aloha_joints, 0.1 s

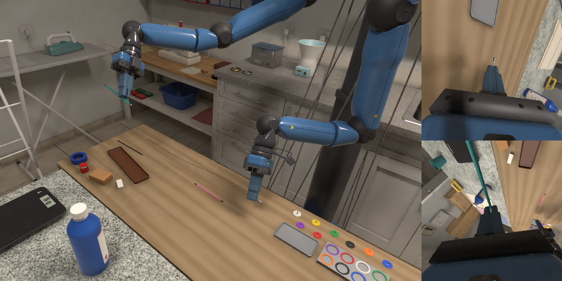R joints -6 60 40 43 -81 -121, 776 6 1151, 21 70 -69, -73 -36 -59, 4. L joints -6 -13 115 -32 -84 -45, 426 300 918, 32 50 -80, 65 50 57, 0. Torso joints 767. Camera 718 875 1517, -22 -81 -54, -97 24 4
[-0.101, -0.222, 1.999, -0.563, -1.468, -0.783, 0.00, -0.103, 1.055, 0.697, 0.746, -1.419, -2.104, 0.04, 0.767]

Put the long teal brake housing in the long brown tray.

[-0.077, -0.240, 1.928, -0.568, -1.400, -0.768, 0.00, -0.102, 1.055, 0.696, 0.746, -1.419, -2.104, 0.00, 0.767]
